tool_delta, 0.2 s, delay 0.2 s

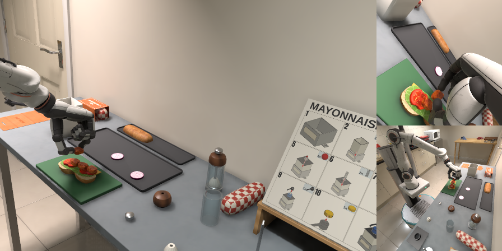R -311 550 983, 25 96 -11, 53 -4 85, 10, tips 24 42 154, 25 84 156, 9 63 97, -14 58 86, -31 57 78. Base. Camera 632, 3 40 92, 100 -8 0

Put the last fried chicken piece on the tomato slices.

R536486522502500506496t500502499i500498499m500500500r500500500l501500501 B500500500
